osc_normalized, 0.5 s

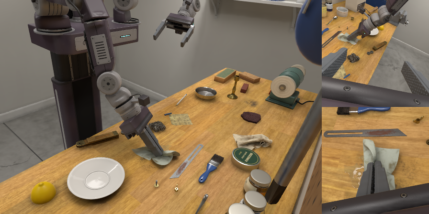R 609 -194 918, 58 22 -79, 35 -94 0, 2. L 381 124 1180, 21 -87 -44, -96 -27 8, 110. Camera 949 -640 1395, -53 69 -49, 77 63 6

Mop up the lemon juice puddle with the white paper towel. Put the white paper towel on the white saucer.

[0.038, 0.227, -0.001, 0.000, 0.000, 0.001, 0.90, 0.002, 0.002, 0.000, 0.000, 0.000, 0.001, -1.00]
